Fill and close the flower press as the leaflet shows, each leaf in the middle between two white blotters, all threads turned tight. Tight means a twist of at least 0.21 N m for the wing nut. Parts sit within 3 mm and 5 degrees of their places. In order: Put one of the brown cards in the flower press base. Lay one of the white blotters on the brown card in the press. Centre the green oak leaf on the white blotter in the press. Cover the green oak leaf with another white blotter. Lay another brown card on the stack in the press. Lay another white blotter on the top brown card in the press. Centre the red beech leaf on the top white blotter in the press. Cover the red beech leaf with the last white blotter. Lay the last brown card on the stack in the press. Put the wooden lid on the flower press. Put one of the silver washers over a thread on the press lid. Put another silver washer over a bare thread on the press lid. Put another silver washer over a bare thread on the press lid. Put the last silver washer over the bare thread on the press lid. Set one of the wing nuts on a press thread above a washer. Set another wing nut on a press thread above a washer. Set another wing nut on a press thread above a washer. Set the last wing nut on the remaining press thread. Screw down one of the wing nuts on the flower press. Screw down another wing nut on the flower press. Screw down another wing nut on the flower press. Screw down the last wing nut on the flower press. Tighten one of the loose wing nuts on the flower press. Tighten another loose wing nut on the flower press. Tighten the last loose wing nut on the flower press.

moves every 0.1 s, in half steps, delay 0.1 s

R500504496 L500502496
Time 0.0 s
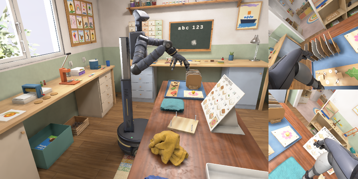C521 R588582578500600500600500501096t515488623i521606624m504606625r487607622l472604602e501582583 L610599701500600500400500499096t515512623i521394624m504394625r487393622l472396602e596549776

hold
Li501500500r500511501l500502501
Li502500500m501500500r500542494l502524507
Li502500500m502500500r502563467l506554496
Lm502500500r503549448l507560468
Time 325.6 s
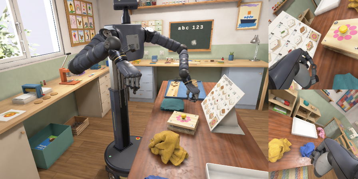C521 R497566420500600500569500428000t521544580i517548625m506543574r490540566l478539560e419548479 L603636538500600500446500584007t517469607i518438608m506456568r490458561l478460555e605552629

L500504500500498500500
hold
hold
hold
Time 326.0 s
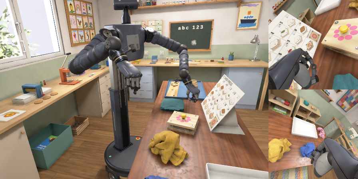C521 R497567420500600500569500428000t521544580i517548625m506543574r490540566l478539560e419548479 L603636538500600500445499584007t517469607i518438608m507456568r490458561l478460555e605552629

L502502500
hold
L487500487500504500500
L469498469500508500500
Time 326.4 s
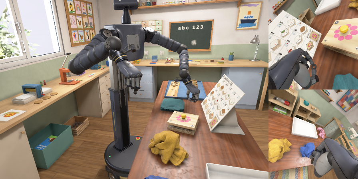C521 R497567420500600500569500428000t521544580i517548625m506543574r490540566l478539560e419548479 L603636538500600500445499584007t517469607i518438608m507456568r490458561l478460555e605552629

L449494445500512500500
L433492427500518500500e490508435
L424490418500520500500e487506422
L422488418500520500500e484504420
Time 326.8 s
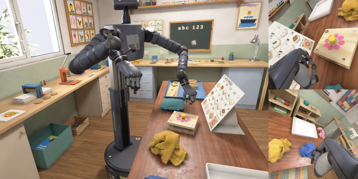C521 R497566420500600500569500428000t521544580i517548625m506543574r490540566l478539560e419548479 L591634525500600501455499589007t517469607i518438608m507456568r490458561l478460555e603554619

L422488418500520500500e478504419
L423490420498520500500e474502419
L423490420498520500500
L424490418500520500500
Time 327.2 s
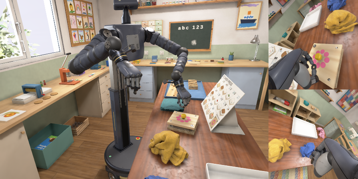C521 R497567420500600500569500428000t521544580i517548625m506543574r490540566l478539560e419548479 L574632507500600500468500595007t517469607i518438608m507456568r490458561l478460555e598555602

L427496423500520500500
L434508431498518500500e454502431
L451530449498512500500e455508445
L469548467500508500500t500499499
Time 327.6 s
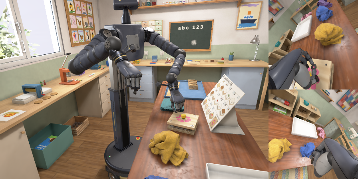C521 R497567420500600500569500428000t521544580i517548625m506543574r490540566l478539560e419548479 L559632491500600500482500598007t517469607i518438608m507456568r490458561l478460555e589556586

L483554484t501498499r500500499l501500499
L497546494498502500500i501505498m500500499
L500532500m500500498r500500498
L502514502l500499499
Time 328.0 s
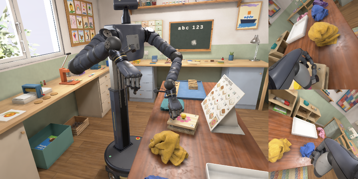C521 R497567420500600500569500428000t521544580i517548625m506543574r490540566l478539560e419548479 L556642488500600500485500599007t518470607i518439608m507456567r490458560l479460554e581560580

Ll500499499
Lm500500499r499499499
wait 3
L502502502
hold
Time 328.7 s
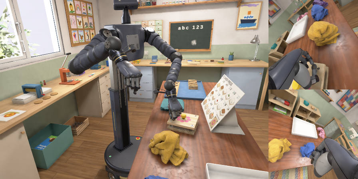C521 R497567420500600500569500428000t521544580i517548625m506543574r490540566l478539560e419548479 L556642488500600500485500599007t518470607i519439608m507456565r490458558l478459553e581561580

hold
L498510504
L496516504500500502500
L496516504
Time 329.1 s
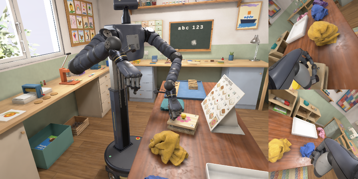C521 R497567420500600500569500428000t521544580i517548625m506543574r490540566l478539560e419548479 L555643489500600500485500599007t518470607i519439608m507456565r490458558l478459553e581562580

L498514502
L498514500
L500514500
L502510500
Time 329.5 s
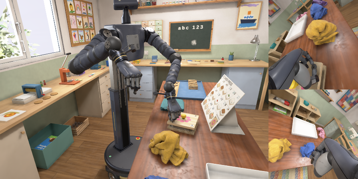C521 R497567420500600500569500428000t521544580i517548625m506543574r490540566l478539560e419548479 L554646489499600500485500599007t518470607i519439608m507456565r490458558l478459553e579563580

hold
hold
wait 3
L502504500
L502506500i500503498
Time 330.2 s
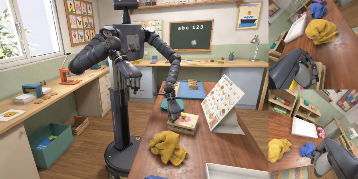C521 R497567420500600500569500428000t521544580i517548625m506543574r490540566l478539560e419548479 L555647489499600500485500599007t518470607i519439608m507456565r490458558l478459553e579564580

Lt500499500i500501500
Lt500501500i500499500
L502504500t500503500i500498500
Lt500504500i500496500
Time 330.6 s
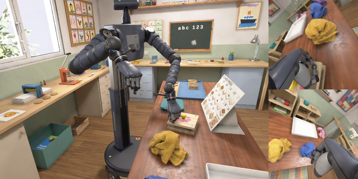C521 R497567420500600500569500428000t521544580i517548625m506543574r490540566l478539560e419548479 L555647489500600500485500599008t518470607i518439608m507456565r490458558l478459553e578564580

Lt499504500i499494500m500501504r500502503l500501502
Lt499503500m500500506r500502504l500501504
Lm500500506r500500502
Lt500500499m500500505r500500502
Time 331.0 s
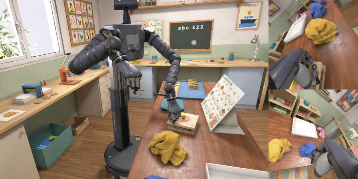C521 R497567420500600500569500428000t521544580i517548625m506543574r490540566l478539560e419548479 L555647489500600500485500599015t518475607i517432608m507457570r490460561l478460556e578564580

Lr500500502l500500502
L500500502t499501500i499498500
L500486502r500500502
L502470500i500498500r500500502
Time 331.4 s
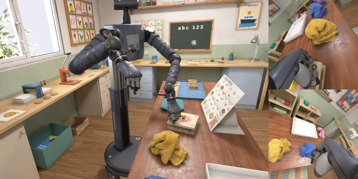C521 R497567420500600500569500428000t521544580i517548625m506543574r490540566l478539560e419548479 L554647489499600500485500599016t517475607i517431608m507457574r490459563l478460558e578564580

L502454500r500500502e526472499
L502446504500498500500l501501501e532466503
L508440521500492500500
L514444544502484500500
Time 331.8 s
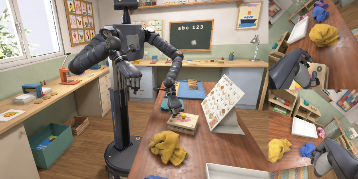C521 R497567420500600500569500428000t521544580i517548625m506543574r490540566l478539560e419548479 L555636490500600500483500599018t517476607i517430608m507457574r490459566l478460559e583559581

L523468571502474500500
L530496587500468500500
L531510595500464500500e529518573
L531512597500464500500e525514573
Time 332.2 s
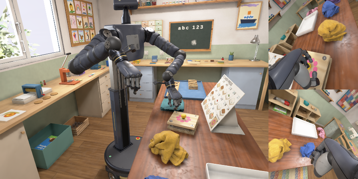C521 R497567420500600500569500428000t521544580i517548625m506543574r490540566l478539560e419548479 L560630505500600500464500593018t517476607i517430608m507457574r490459566l479461559e592559593

L531512595502464500500e521512572
L529512595502464502500e517512572
L529510595502464500500e515510572
L531510597502464500500e511508571
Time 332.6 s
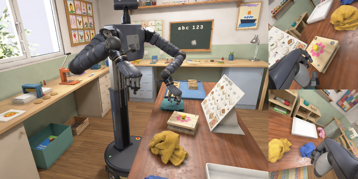C521 R497567420500600500569500428000t521544580i517548625m506543574r490540566l478539560e419548479 L566632525499600499441500581018t517476607i517430608m507457574r490459566l479461559e596562608

L531510595500464500500e509504571
L531512595500464500500e505500571
L529512595502466500500e503498569
L529510593502466500500e503496569
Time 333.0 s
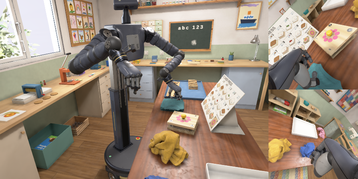C521 R497566420500600500569500428000t521544580i517548625m506543574r490540566l478539560e419548479 L572633546499600499422500562018t517476607i517430608m507457574r490459566l479461559e598563624

L528508585502468500500e502494562
L525506573500472500500e501490552
L519506556500480500500
L512508539502486500500
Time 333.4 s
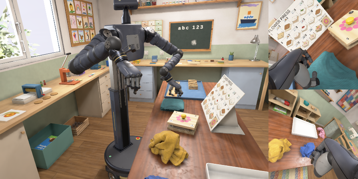C521 R497566420500600500569500428000t521544580i517548625m506543574r490540566l478539560e419548479 L578634563499600499410500543018t517476607i517430608m507457574r490459566l479461559e598562638

L506504519
hold
L500504500500500500500
hold
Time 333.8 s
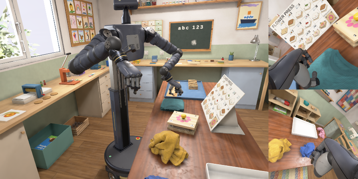C521 R497567420500600500569500428000t521544580i517548625m506543574r490540566l478539560e419548479 L579634567499600500408500539018t517476607i517430608m507457574r490459566l479461559e598561641

B500500501
B500500511
L502502500 B500500529
R506502503 L504502502 B500500545
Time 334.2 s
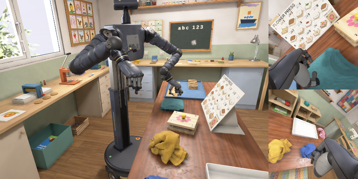C521 R501567420500600500571500429000t521544580i517548625m506543574r490540566l478539560e420548479 L579635569500600500407500537018t517476607i517430608m507457574r490459566l479461559e598562642

B500500551
B500500545
B500500530
hold
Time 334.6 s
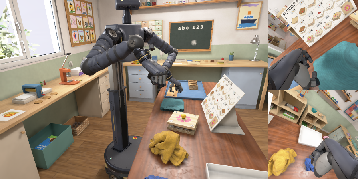C521 R526566426499600500580500440000t521544580i517548625m506543574r490540566l478539560e438548472 L584635583499600500403499524018t517476607i517430608m507457574r490459566l479461559e591561659

R492502495 L494500495
hold
hold
R504502502 L504504502
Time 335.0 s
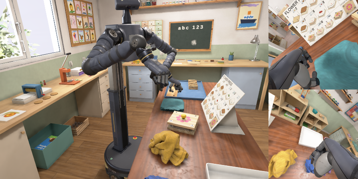C521 R526567425500600500580500440000t521544580i517548625m506543574r490540566l478539560e440548471 L583634583500600500403500524018t517476607i517430608m507457574r490459566l479461559e590562661

hold
hold
hold
hold
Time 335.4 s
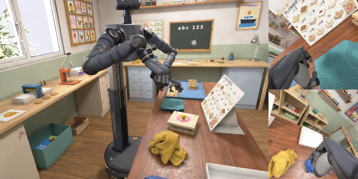C521 R527566426500600499580500440000t521544580i517548625m506543574r490540566l478539560e440548471 L583635584499600500403500524018t517476607i517430608m507457574r490459566l479461559e590562661

L502504522500492500500
L507506549500482500500
L513508576500474500500
L515508592500468500500
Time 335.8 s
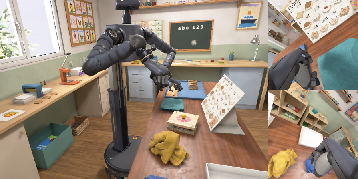C521 R527567425500600500580500440000t521544580i517548625m506543574r490540566l478539560e440548471 L584635590500600500401500515018t517476607i517430608m507457574r490459566l479461559e589561664

L515508598500464500500e488470559
L513508598500464500500e489466555
L513508598502464500500e487464553
L515508598502464500500e487460551
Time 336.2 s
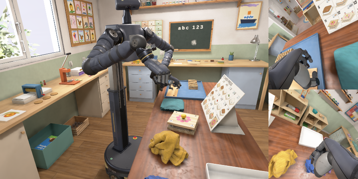C521 R527566426500600500580500440000t521544580i517548625m506543574r490540566l478539560e440548471 L587636611500600499401500489018t517476607i517430608m507457574r490459566l479461559e586555676

L515508598500466500500
L515510598500466500500
L513508598500464500500
L513508598502464500500
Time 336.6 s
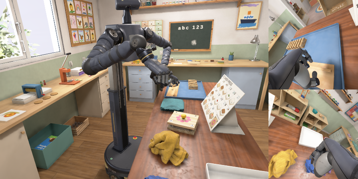C521 R527566426500600500580500440000t521544580i517548625m506543574r490540566l478539560e440548471 L590638632500600499407500464018t517476607i517430608m507457574r490459566l479461559e583547687

L515508598502464500500
L515510596502466500500
L513518590500468500500
L512528580500472500500
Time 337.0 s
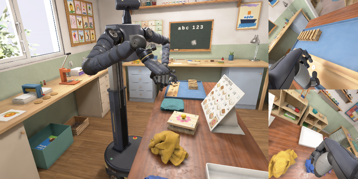C521 R527567426500600500580500440000t521544580i517548625m506543574r490540566l478539560e440548471 L592639653500600500419500441018t517476607i517430608m507457574r490459566l479461559e580538694

L508540557500478500500
L505550535502486500500
L502548518502494500500
L503538508
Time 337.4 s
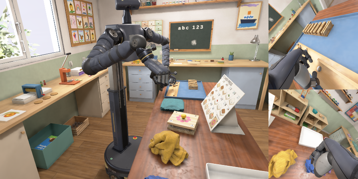C521 R527566426500600500580500440000t521544580i517548625m506543574r490540566l478539560e440548471 L594648664500600500428500430018t517476607i517430608m507457574r490459566l479461559e579538695

L502522502
hold
hold
hold
L500514500500498500500
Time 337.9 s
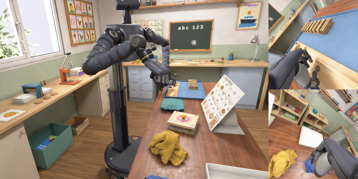C521 R527566426500600500580500440000t521544580i517548625m506543574r490540566l478539560e440548471 L594651664500600500428500430018t517476607i517430608m507457574r490459566l479461559e578541694

L500526502e505512490
L500530502e505514488
L500526500
L500522500
